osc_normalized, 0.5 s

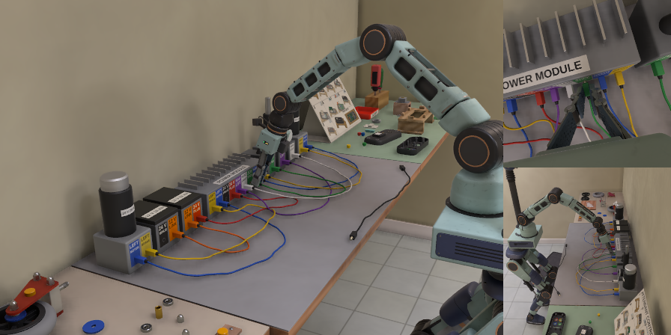R 709 -133 52, 38 0 -93, 2 -100 0, 12. Base. Camera -121 1290 661, 49 -81 -33, -86 -50 -3

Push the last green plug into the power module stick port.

[0.020, 0.002, -0.005, -0.006, -0.008, -0.001, 0.99, -0.002, 0.000, 0.000]
